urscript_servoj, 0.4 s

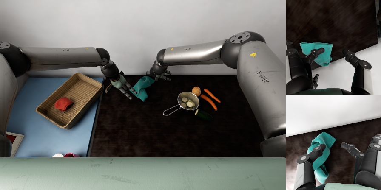R joints 88 11 -125 71 -41 -18 -112, 713 -86 870, 51 0 -86, -10 -99 -6, 42, tips 0 -31 145, 23 100 131, 0 29 146, -23 103 129. L joints 85 29 -112 87 -52 -11 16, 607 135 869, 23 -12 -97, 64 77 6, 48, tips 0 34 145, 23 -101 130, 0 -32 147, -23 -101 131. Torso joints 817. Base. Head 0 57. Camera 127 1 1530, 54 0 -84, 0 -100 0
servoj([1.5324, 0.1977, -2.1895, 1.2358, -0.7088, -0.3228, -1.9479]) # right
rq_move(171) # right
set_thumb([0.000, -0.031, 0.145]) # right
set_index([0.023, 0.100, 0.131]) # right
set_middle([0.000, 0.029, 0.146]) # right
set_ring([-0.023, 0.103, 0.129]) # right
servoj([1.4818, 0.5109, -1.9605, 1.5138, -0.9029, -0.1924, 0.2765]) # left
rq_move(158) # left
set_thumb([0.000, 0.034, 0.145]) # left
set_index([0.023, -0.101, 0.130]) # left
set_middle([0.000, -0.032, 0.147]) # left
set_ring([-0.023, -0.101, 0.131]) # left
set_torso([0.817])
set_base([0.000, 0.000, 0.0000])
set_head([0.0003, 0.9991])

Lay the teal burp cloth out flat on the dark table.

servoj([1.4627, 0.1439, -2.1991, 1.0709, -0.6156, -0.2601, -2.2034]) # right
set_thumb([0.000, -0.030, 0.145]) # right
set_index([0.023, 0.103, 0.129]) # right
set_middle([0.000, 0.029, 0.147]) # right
set_ring([-0.023, 0.103, 0.130]) # right
servoj([1.4174, 0.2816, -1.9488, 1.3309, -0.8687, -0.2228, 0.2863]) # left
rq_move(157) # left
set_index([0.023, -0.103, 0.129]) # left
set_middle([0.000, -0.032, 0.146]) # left
set_ring([-0.023, -0.103, 0.129]) # left
set_base([0.000, 0.000, -0.0001])
